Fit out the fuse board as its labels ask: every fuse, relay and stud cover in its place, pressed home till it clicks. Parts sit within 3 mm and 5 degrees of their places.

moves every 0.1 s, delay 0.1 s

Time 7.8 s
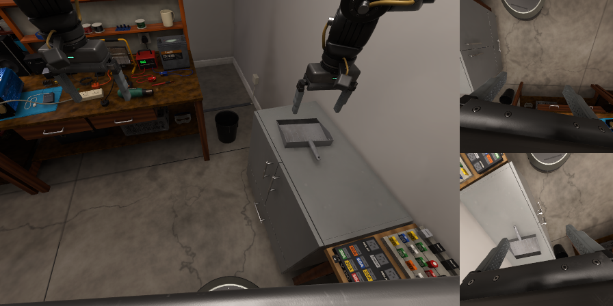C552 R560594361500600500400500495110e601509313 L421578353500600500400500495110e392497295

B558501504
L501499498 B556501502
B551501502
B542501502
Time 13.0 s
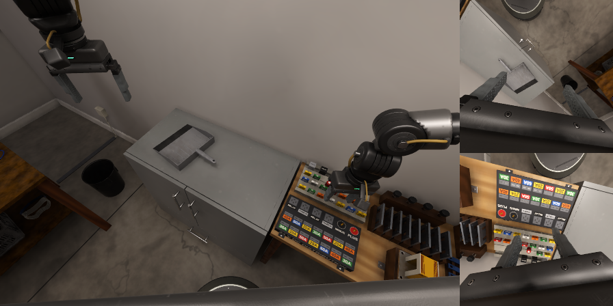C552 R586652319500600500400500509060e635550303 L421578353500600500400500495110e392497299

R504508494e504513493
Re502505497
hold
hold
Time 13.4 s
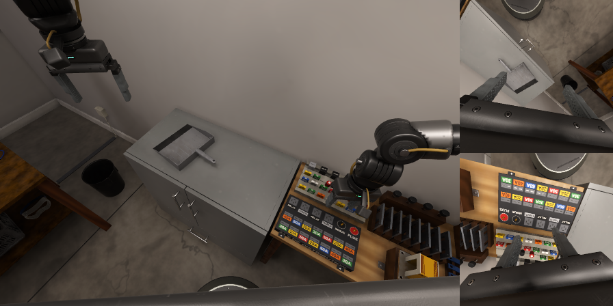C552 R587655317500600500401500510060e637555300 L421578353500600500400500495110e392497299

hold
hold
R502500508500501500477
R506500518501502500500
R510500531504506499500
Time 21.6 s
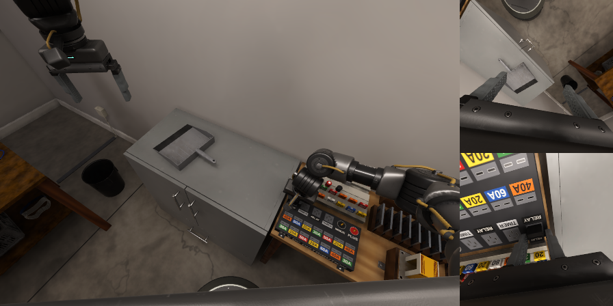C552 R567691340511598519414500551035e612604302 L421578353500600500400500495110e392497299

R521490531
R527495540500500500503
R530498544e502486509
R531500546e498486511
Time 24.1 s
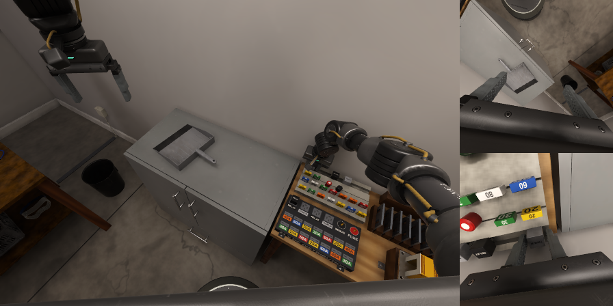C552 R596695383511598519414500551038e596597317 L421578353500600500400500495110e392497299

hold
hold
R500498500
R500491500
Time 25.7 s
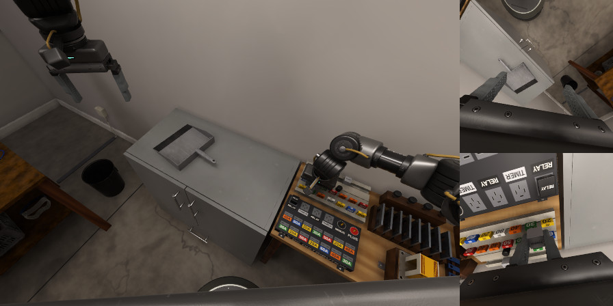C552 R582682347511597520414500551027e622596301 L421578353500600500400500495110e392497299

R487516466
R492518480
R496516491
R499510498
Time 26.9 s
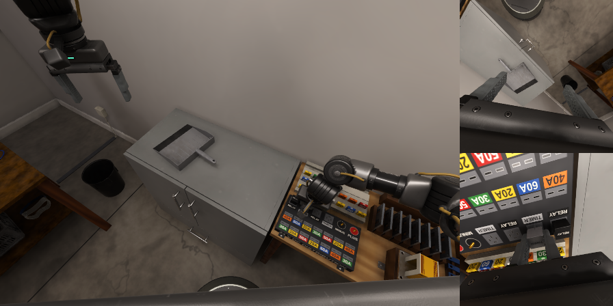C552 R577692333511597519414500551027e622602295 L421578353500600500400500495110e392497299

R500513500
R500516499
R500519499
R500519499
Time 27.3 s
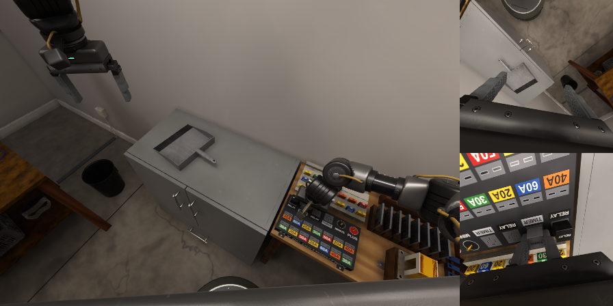C552 R577694335512597520414500551027e622604296 L421578354500600500400500495110e392497300

R500515500
R500506499
R500499499
R500497500
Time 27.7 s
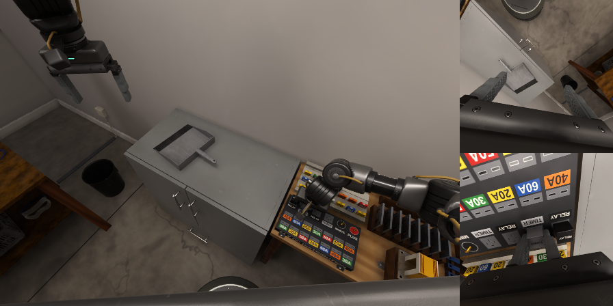C552 R577694334512597520414500551027e621604295 L421579353500600500400500495110e392497299

hold
hold
hold
hold
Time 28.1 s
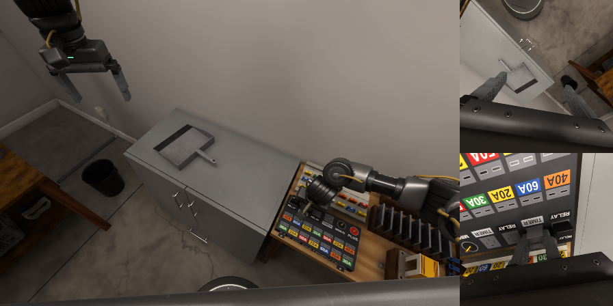C552 R577694334511598519414500551027e621604295 L421578353500600500400500495110e392497299

R499497500501500500510
R499497500501500500508
hold
R500499498
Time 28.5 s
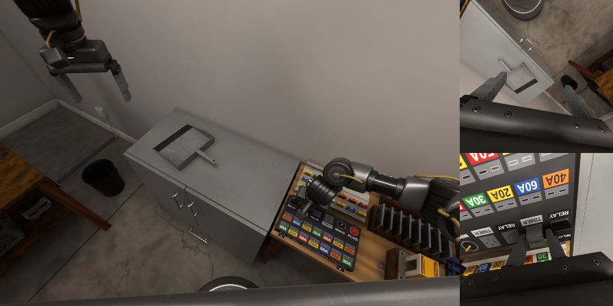C552 R576693334511597519414500551037e621604294 L421578353500600500400500495110e392497299

R500496499
R501489500e502493505
R503480503
R509474507
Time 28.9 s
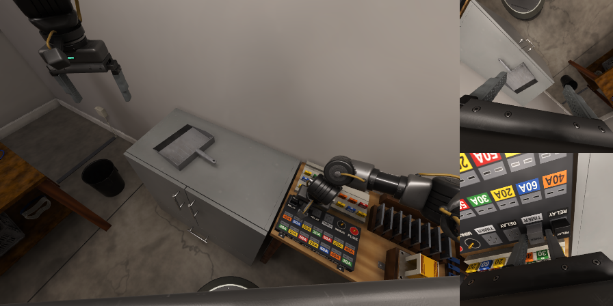C552 R577690333511597520414500551035e622603295 L421578353500600500400500495110e392497299

R518477515499500500503
R529487525
R537496532
R540499535
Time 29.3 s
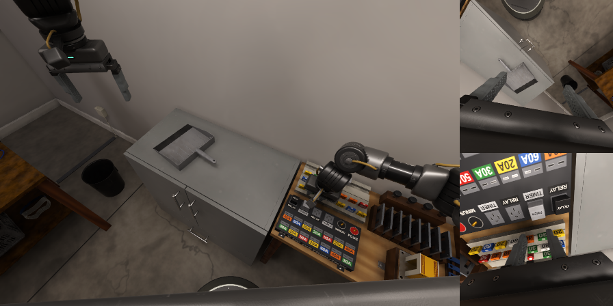C552 R585683341511598519414500551038e626596297 L421578353500600500400500495110e392497299

R540500535
R540500535
R540499535e501488507
R540500535
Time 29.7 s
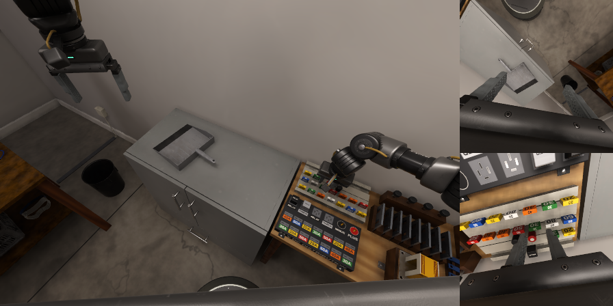C552 R601683355511598518414500551038e628592297 L421578353500600500400500495110e392497299

R538502533
R533507529
R524510521
R514512512501500499500
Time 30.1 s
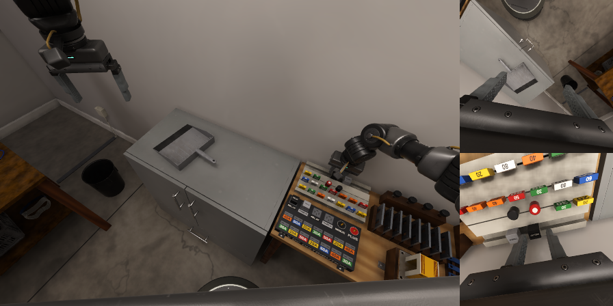C552 R616685367511598518414500551038e625590301 L421578353500600500400500495110e392497299

R506510505
R502505501
hold
R500500500
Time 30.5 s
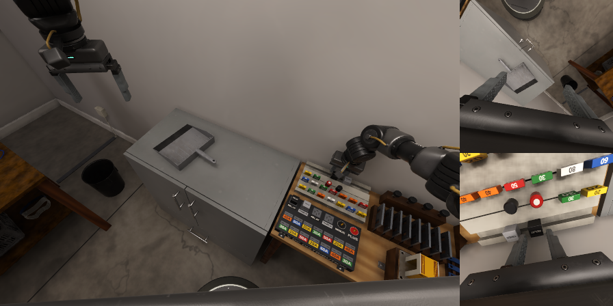C552 R618688370512597519414500551038e623591303 L421578353500600500400500495110e392497299

hold
R500502500
R499508500
R499515500
R500518500
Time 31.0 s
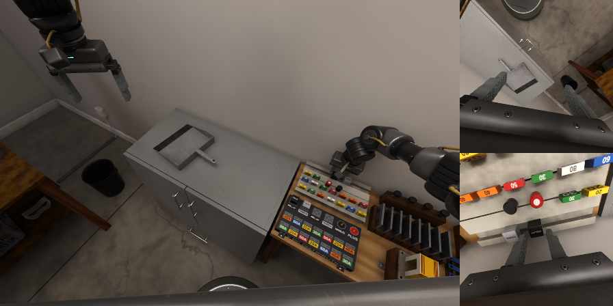C552 R618689370512597519414500551038e622592303 L421578353500600500400500495110e392497299

R501517500
R500510500
hold
hold
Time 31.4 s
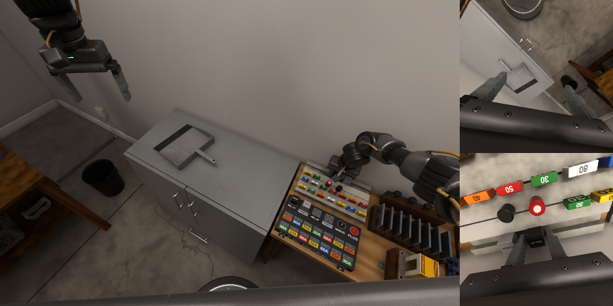C552 R618695370512597519414500551038e618596304 L421578353500600500400500495110e392497299

R500500499500500500462
hold
R500500500
hold
hold
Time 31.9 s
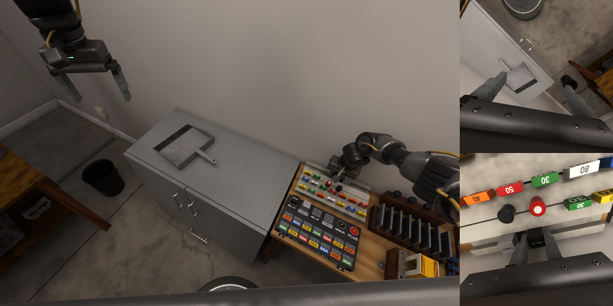C552 R618695370512597519414500551027e618596304 L421578353500600500400500495110e392497299

hold
R500498500
R500491500
R499483499
R495474493
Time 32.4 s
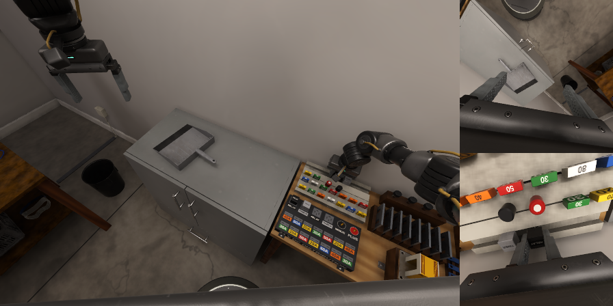C552 R618693370512597519414500551027e619595304 L421578353500600500400500495110e392497299

R489470485
R481475474e524487484
R474484464
R470493459
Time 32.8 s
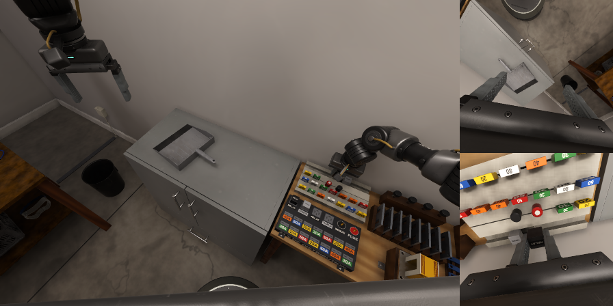C552 R613683362512597520414500551027e627590299 L421578353500600500400500495110e392497299

R469498458
R469501457
R469501458
R469501458
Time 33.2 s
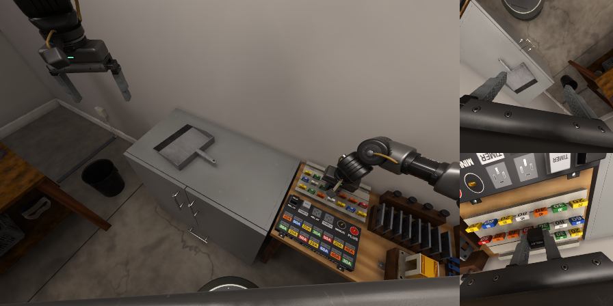C552 R601682346512597520414500551027e632591292 L421578353500600500400500495110e392497299

R470503459
R474509464
R479515472e495511497
R488518483
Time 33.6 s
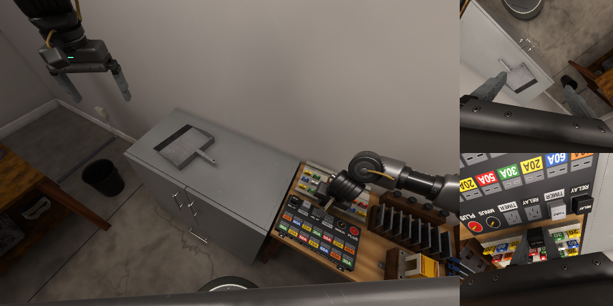C552 R589684331512597519414500551027e633595289 L421578353500600500400500495110e392497299

R494516493
R498510498
hold
hold
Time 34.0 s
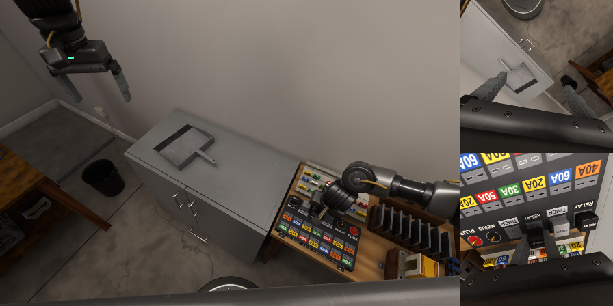C552 R587690327512597519414500551027e631598288 L421578353500600500400500495110e392497299

hold
R500502499
R500505499
R500506499
R500506500
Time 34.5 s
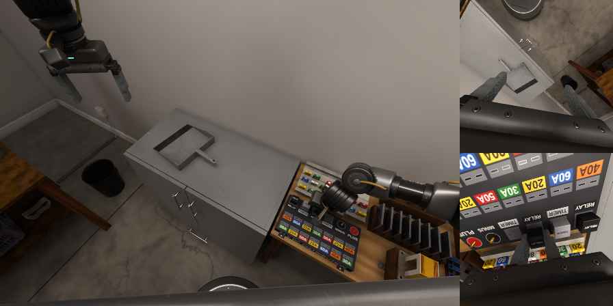C552 R587691327512597519414500551027e631599288 L421578353500600500400500495110e392497299

R500509500
R500513499
R500516499
R500518499
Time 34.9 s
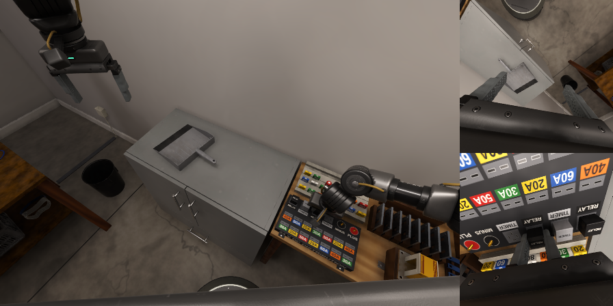C552 R587693328512597520414500551027e630600288 L421578354500600500400500495110e392497299

R500517499
R500514499
R500506499
R500499499
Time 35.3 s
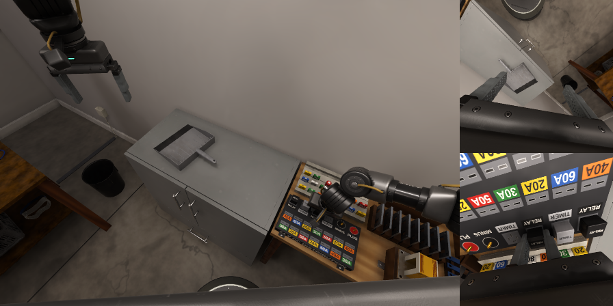C552 R588694329512597520414500551027e631601288 L421579354500600500400500495110e392497300

R500497499
hold
hold
hold
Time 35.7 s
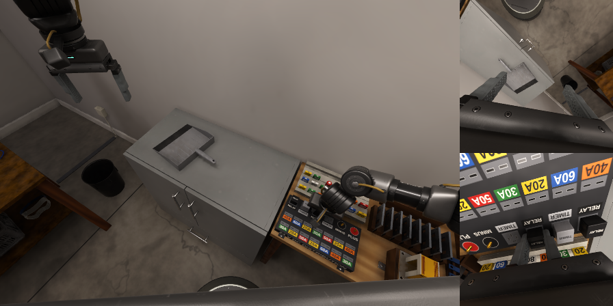C552 R587694327511598519414500551027e630601287 L421578353500600500400500495110e392497298

hold
R500497500500500500510
R500497499500500500508
hold
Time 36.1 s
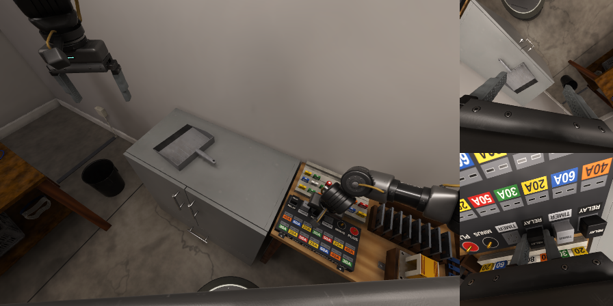C552 R587694327511597519414500551027e630601287 L421578353500600500400500495110e392497298

hold
R499495500
R500488501
R503480503
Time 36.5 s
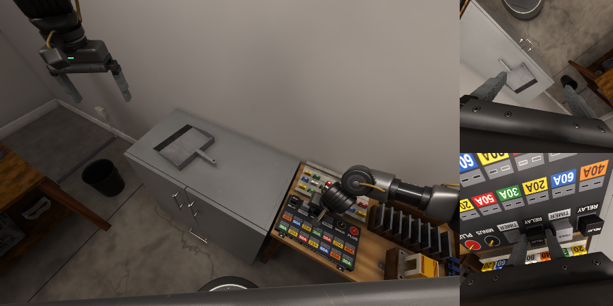C552 R587692327511597519414500551035e630600287 L421578353500600500400500495110e392497299

R509475507
R518478515500500500503
R529487525
R537496532e509484501
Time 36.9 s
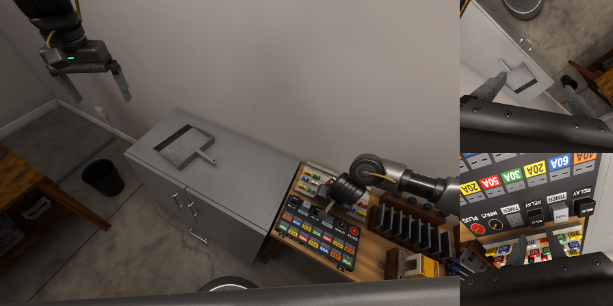C552 R592683332511597520414500551038e633595288 L421578353500600500400500495110e392497299

R541499535
R542500536
R541500534
R541500534
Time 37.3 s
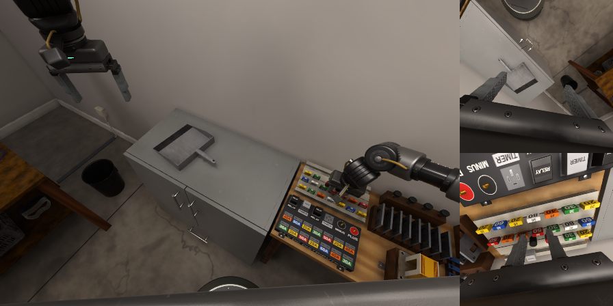C552 R608683345511598519414500551038e636590288 L421578353500600500400500495110e392497299

R540499535
R537502533
R533506529
R525510521
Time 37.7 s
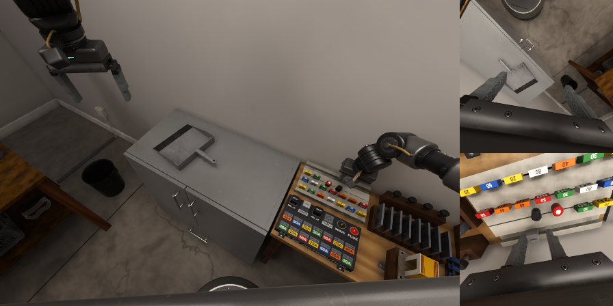C552 R624684359511598519414500551038e634588292 L421578353500600500400500495110e392497299

R515512512
R507510505
R502505501
hold
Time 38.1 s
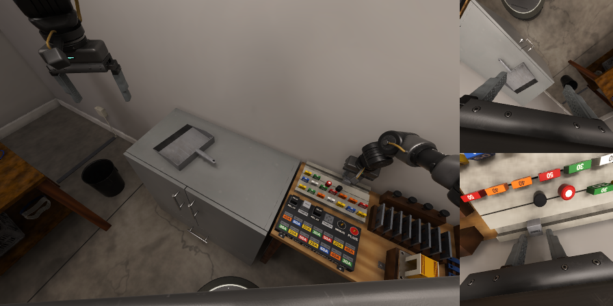C552 R629688363511598519414500551038e630590296 L421578353500600500400500495110e392497299

hold
hold
R500508500
R500516500
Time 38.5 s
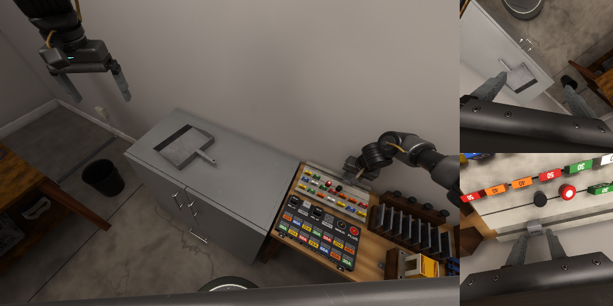C552 R629688363511597519414500551038e630591296 L421578353500600500400500495110e392497299

R500520499
R500517499
R500510500
hold
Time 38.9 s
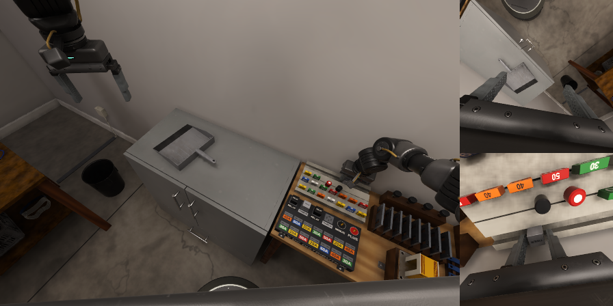C552 R629695363511597519414500551038e626594297 L421578353500600500400500495110e392497299

hold
R500499500500500500462
hold
R500500500
hold
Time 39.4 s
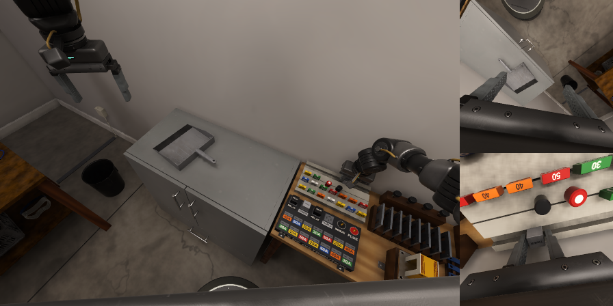C552 R630695363511597519414500551028e626595298 L421578353500600500400500495110e392497299

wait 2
R500499500
R500492500
R499483499
R495474493e518483492
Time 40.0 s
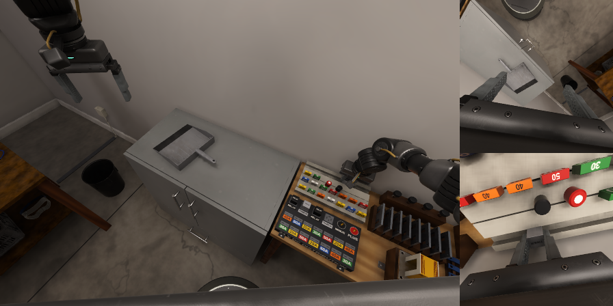C552 R629695363511597519414500551027e626594297 L421578353500600500400500495110e392497299

R489470485
R481475473
R473484465
R469493459
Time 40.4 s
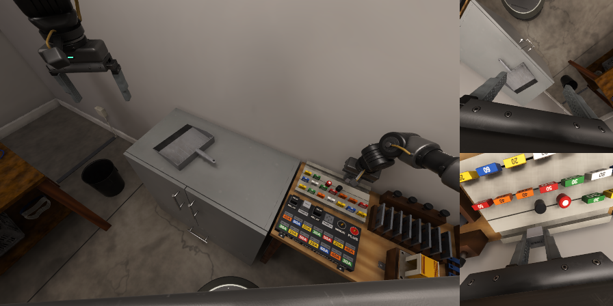C552 R625684358512597520414500551027e634588292 L421578353500600500400500495110e392497299

R468497458
R468500458
R468501458
R468502459e504502491
